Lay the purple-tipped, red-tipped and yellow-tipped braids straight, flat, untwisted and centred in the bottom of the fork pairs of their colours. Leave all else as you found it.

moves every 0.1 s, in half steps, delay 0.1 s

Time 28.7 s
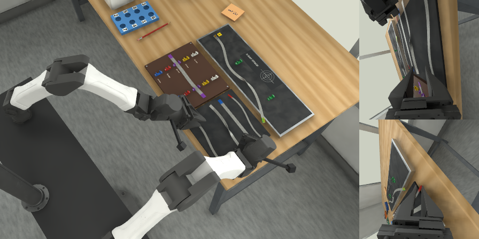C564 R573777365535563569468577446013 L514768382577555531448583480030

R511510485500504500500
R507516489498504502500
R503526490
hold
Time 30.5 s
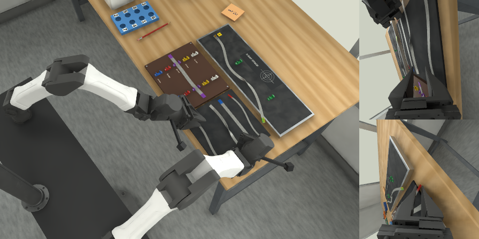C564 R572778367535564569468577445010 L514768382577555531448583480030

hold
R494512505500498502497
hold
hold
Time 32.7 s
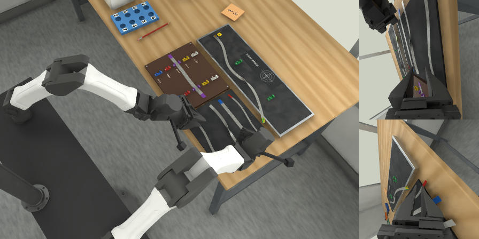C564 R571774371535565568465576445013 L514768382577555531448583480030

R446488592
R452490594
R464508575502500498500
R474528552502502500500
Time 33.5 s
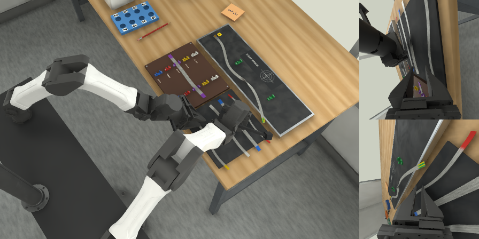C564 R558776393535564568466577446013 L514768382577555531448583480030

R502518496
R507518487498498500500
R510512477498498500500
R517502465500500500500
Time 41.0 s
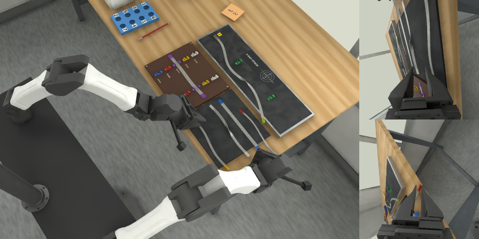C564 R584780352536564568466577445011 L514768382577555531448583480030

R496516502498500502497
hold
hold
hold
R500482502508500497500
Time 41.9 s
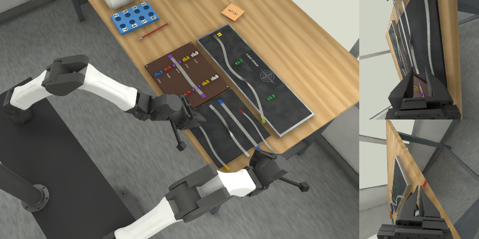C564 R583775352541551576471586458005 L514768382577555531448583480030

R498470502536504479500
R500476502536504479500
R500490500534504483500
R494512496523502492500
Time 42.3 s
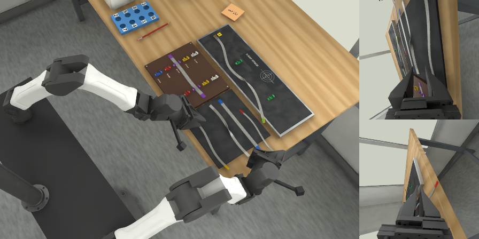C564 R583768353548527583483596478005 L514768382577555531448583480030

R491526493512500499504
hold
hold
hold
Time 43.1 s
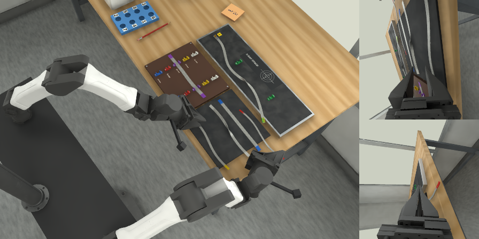C564 R583768353550518585487598487002 L514768382577555531448583480030

hold
hold
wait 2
R497526482498486502517
R497536468496472502500
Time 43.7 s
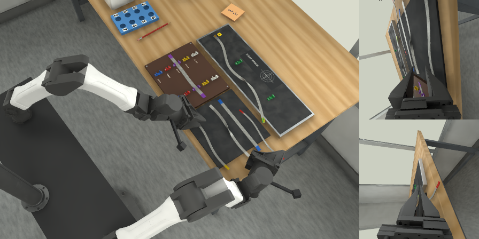C564 R582769353547518586488598486010 L514768382577555531448583480030

R499546458496466504500
R499548462496466504500
R500544478496470504500
R501536492498476502500
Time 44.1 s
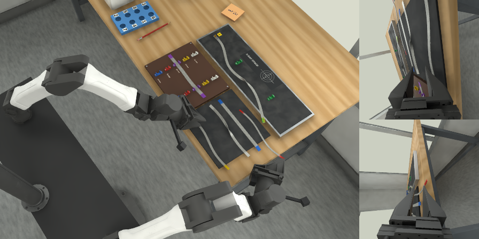C564 R582776347529521593490598481020 L514768382577555531448583480030

R504526504500488502500
R503522518500496504500
R506520523
R506518527
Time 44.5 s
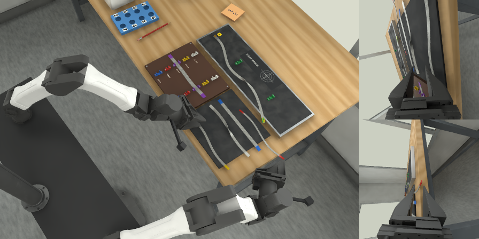C564 R583779349522522595491597480020 L514768382577555531448583480030

R504518526
R500518522
R501516514
hold
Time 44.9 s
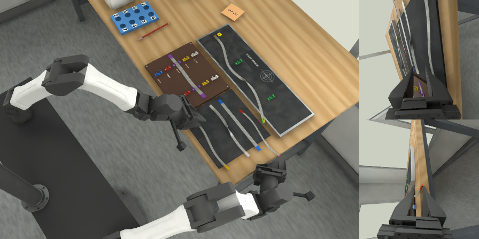C564 R584779352521522595491598480020 L514768382577555531448583480030

hold
hold
R500522504
R504528504500500504497
hold
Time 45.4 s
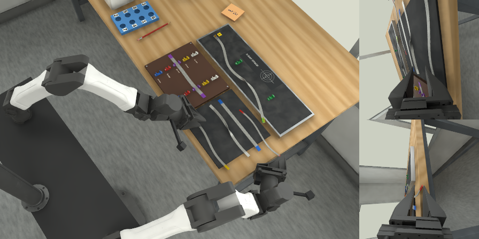C564 R585780352521522595491598480018 L514768382577555531448583480030

R498518504498500504497
hold
R498514502500500504497
R498510502500500502500
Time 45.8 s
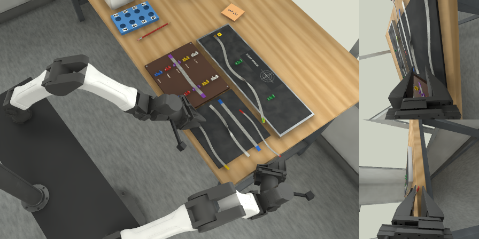C564 R585782352521522595490597480012 L514768382577555531448583480030

R498508506500500502497
hold
R498508504500500500497
hold
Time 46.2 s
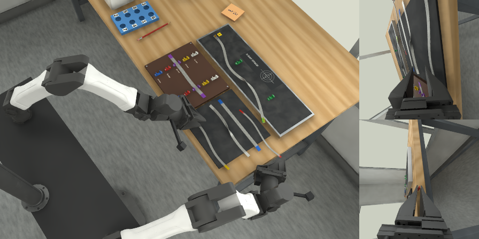C564 R585782352522522595490597480002 L514768382577555531448583480030

hold
hold
R491460507496500502500
R483414509494500500496
R476370520492500499500
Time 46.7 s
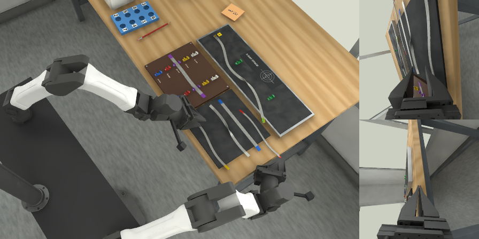C564 R584778352522526594487596477000 L514768382577555531448583480030

R475348540492500495500
R465354555492500495500
R455378559492502499500
R453400562492502501500
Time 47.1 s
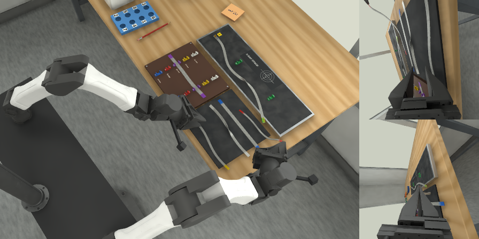C564 R578752361523529593489596472000 L514768382577555531448583480030

R453412564492502503500
R450418570490502503500
R446410576490502501500
R441400580492502499500
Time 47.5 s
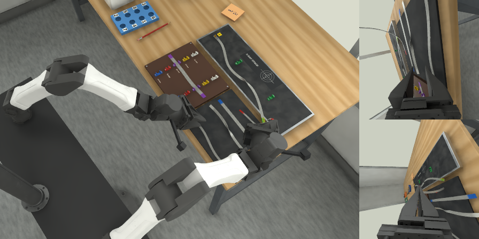C564 R568739375522537590485593465000 L514768382577555531448583480030

R437394579494502498500
R432392577494502498500
R426398570494502498500
R421408560494502500500
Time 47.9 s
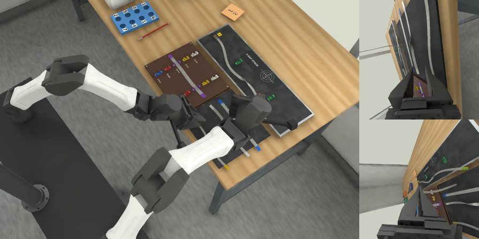C564 R555723390523542588485590460000 L514768382577555531448583480030

R420418550494502502500
R421428536492504501500
R422438524494504500500
R425454508496504500500
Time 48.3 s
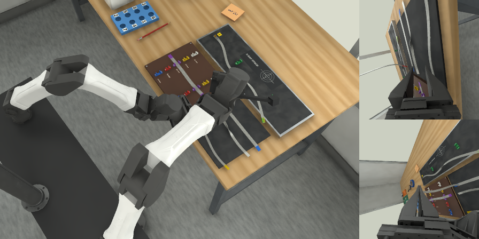C564 R540714398523549584482587455000 L514768382577555531448583480030

R428466496
R431484480498502500500
R440498471498504500500
R457510460498506500500
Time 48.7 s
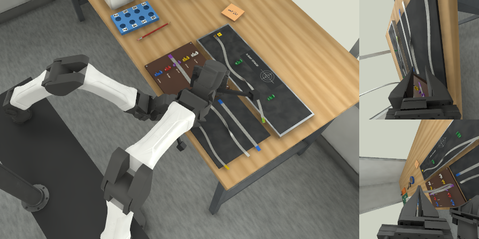C564 R528711396524550583481586453000 L514768382577555531448583480030

R474518450498506500500
R489524443
R499528438500500498500
R518528425500502498500
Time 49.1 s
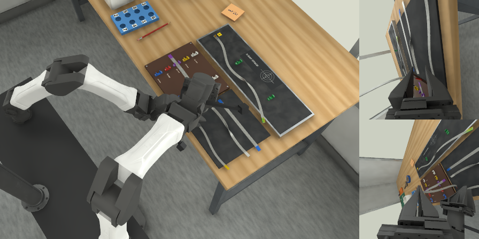C564 R524718385526553581480585451000 L514768382577555531449583480030

R531526416
R537524419500502498500
R534522425500502498500
R527516442500502498500
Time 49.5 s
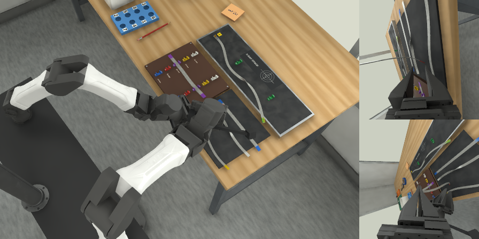C564 R531725370527554580478584450000 L514768382577555531449583480030

R519510457500502498500
R512500477
hold
R500490496
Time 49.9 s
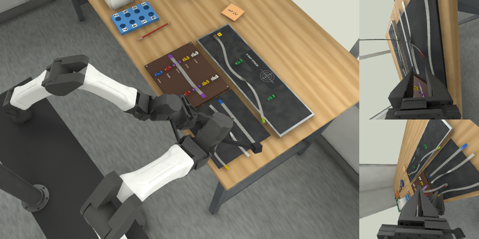C564 R534728365528555578477583450000 L514768382577555531448583480030

hold
hold
hold
hold
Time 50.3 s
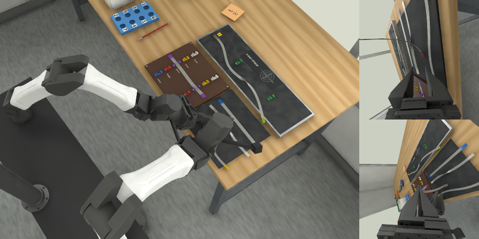C564 R534728364528555578477583450000 L514768382577555531449583480030

hold
hold
hold
hold
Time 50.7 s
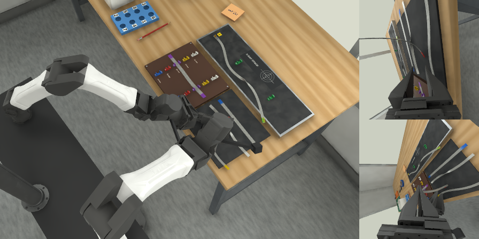C564 R534728364528555578477583450000 L514768382577555531449583480030

hold
hold
hold
hold
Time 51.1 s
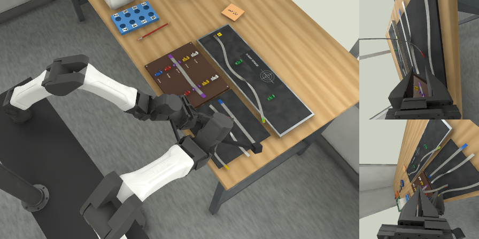C564 R534728364528555578477583450000 L514768382577555531449583480030

L511496487503496492500
L518508473505494488500
L527514466505494484500
L527518468503496486500
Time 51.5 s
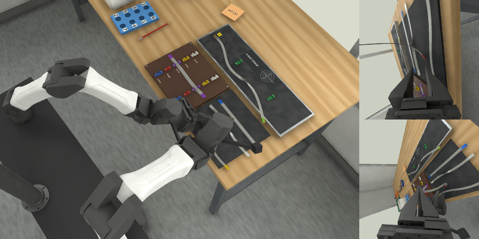C564 R534728364528555578477583450000 L517768378580550535454587481030

L524522476505496488500
L523524484507496491500
L520524496
L518522505502500500500
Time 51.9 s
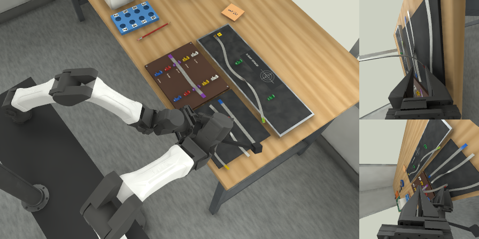C564 R534728364528555578477583450000 L521771376581544538460590482030

L516514503
L516510505500500500497
L511512507
L505518506500500500497
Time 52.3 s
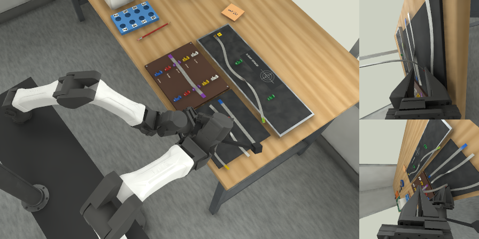C564 R534728364528555578477583450000 L523771375582543537461590482027

L496530506
L490536503500498502497
L490532505
L493526507500498504497
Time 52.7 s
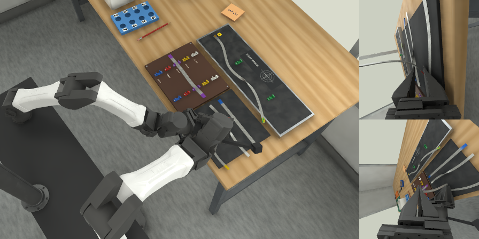C564 R534728364528555578477583450000 L523773375582542538462591482021

hold
L494524504500498504497
hold
L494522505502498504497
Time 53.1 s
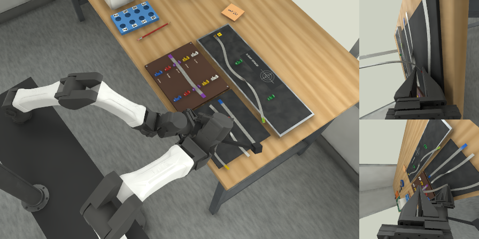C564 R534728364528555578477583450000 L523773375582542538462591482015

hold
L493524507502498504497
hold
L494524502500500504497
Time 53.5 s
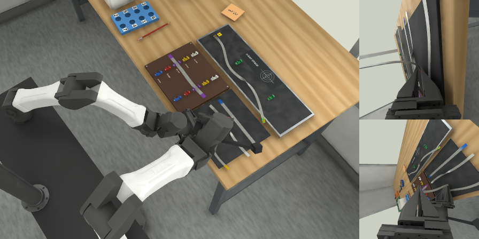C564 R534728364528555578477583450000 L523773375582542538462591482008

hold
L494522502
hold
hold
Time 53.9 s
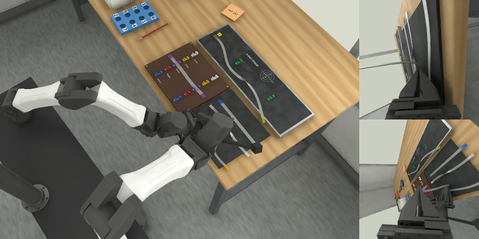C564 R534728364528555578477583450000 L523773375582542538462591482002

L494524504502500504496
hold
L494522502
hold
L494522505500498504500
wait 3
R493470509502506498500 L479486530500496504500
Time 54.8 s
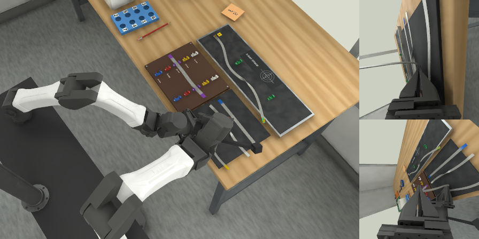C564 R534728364528555578477583450000 L523773375582542538462591482001

R488456521502512500500 L463454559496494504500
R487464535502516500500 L449436584496492502500
R484482545502516498500 L448432596496490500500
R480510547502518500500 L446448600498490500500
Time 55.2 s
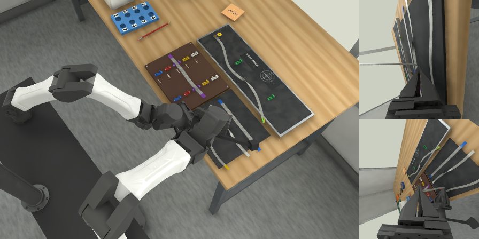C564 R531725368533557575472582451000 L516768386579545540460589479001

R479534542500518502500 L444466594498492500500
R477550540498516502500 L442480592498494502500
R473558540498516502500 L442486592496492504500
R469570542498516504500 L442486594496492504500
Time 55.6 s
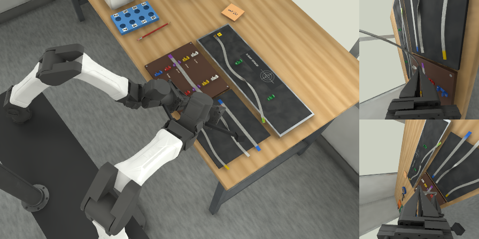C564 R527729375540557572467582454000 L506764403576547544459588475001

R464578545498516504500 L444484596498492502500
R464580553500516502500 L442484598498492502500
R465576559502518502500 L442486596498492502500
R462576567502518502500 L442490596498492502500
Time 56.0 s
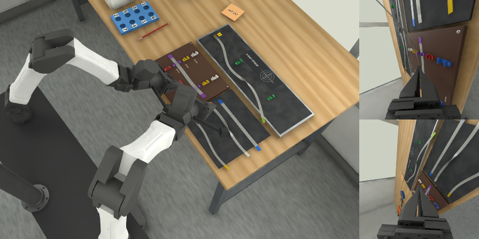C564 R520744386548557567460582458000 L494764424571552548457585470001

R458574573502516500500 L440492595498492502500
R458572567502516500500 L438494599498492502500
R465570555502516500500 L436494601498492502500
R477562538502514502500 L434494599498494502500
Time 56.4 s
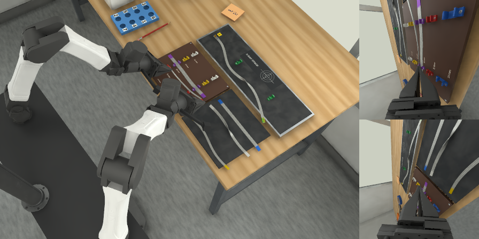C564 R512758398554558561454581463000 L482765443566555550457583466001

R488552521500512500500 L434496593500494504500
R506526495 L446498578
R528508470 L459498561
R537504459 L466496551
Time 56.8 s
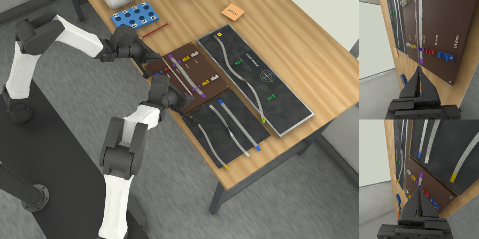C564 R507764405553557564453582467000 L475765454568557546455582465001

R534510457 L470496548
R529512464488516495500 L477498540506482504500
R524516476488516495500 L485498531506480504500
R517518485 L494498522
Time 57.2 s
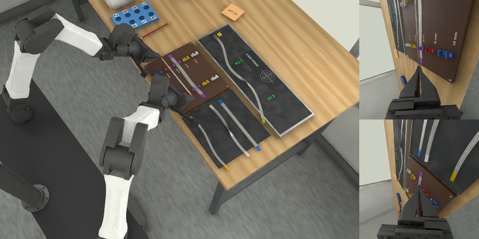C564 R506765405552557564452581466000 L475765454569557546455582465001

R511520493488516495500 L501500510
R502522496 L506502502
R498520498 L506508498502490502500
R496516500 L506510496
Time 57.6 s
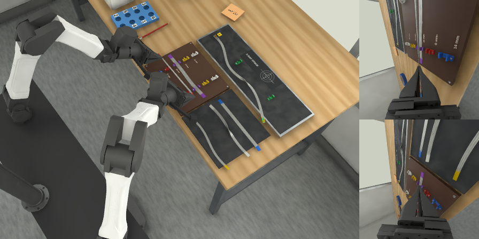C564 R506766407556558560452581467000 L476765453565557551456582464001

R496510502 L504512498
L502510500500496502500
hold
hold
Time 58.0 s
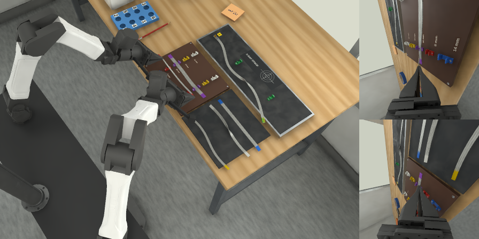C564 R505766408557559558452581466000 L476766452564557552456582463001

L502508502498498502500
hold
hold
hold
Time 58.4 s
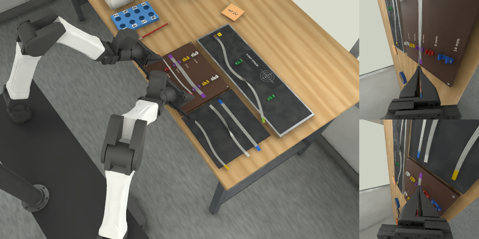C564 R505766408557559558452581466000 L476766452564557552456582463001

hold
hold
hold
hold
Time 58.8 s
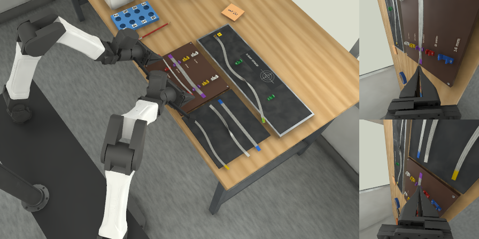C564 R505766408557559558452581466000 L476766452564557552456582463001

hold
hold
hold
hold
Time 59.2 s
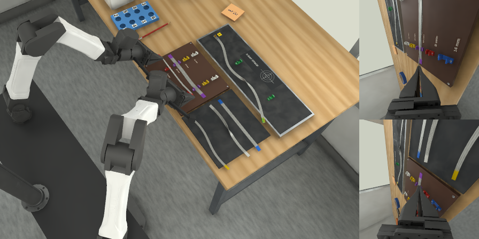C564 R505766408557559558452581466000 L476766452564557552456582463001

hold
hold
hold
hold
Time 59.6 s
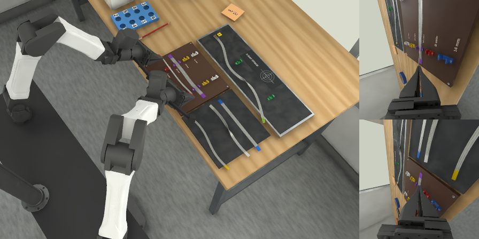C564 R505766408557559558452581466000 L476766452564557552456582463001

hold
hold
hold
hold
hold
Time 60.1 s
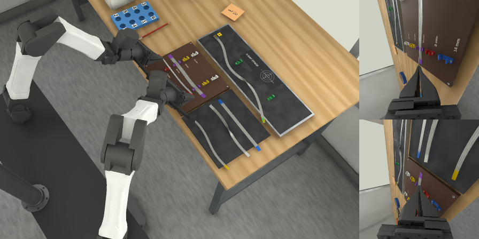C564 R505766408557559558452581466000 L476766452564557552456582463001

hold
hold
hold
hold
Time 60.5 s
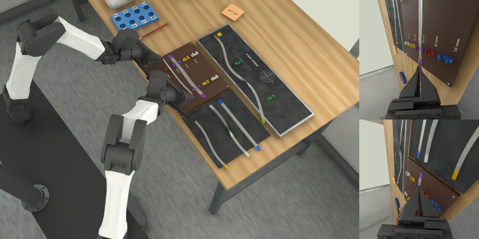C564 R505766408557559558452581466000 L476766452564557552456582463001

hold
hold
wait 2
R503526490496500500500 L496524504
R505542484 L491540507496498502500
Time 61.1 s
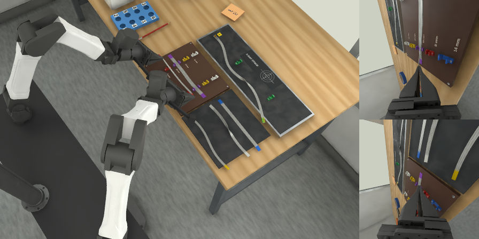C564 R506767407557559558452581466000 L476767453563557552456582463001

R501548484 L492546503498500502500
R505546488 L492542505
R506536495498500502500 L495532508500500502500
R510528501 L501522512500500500500
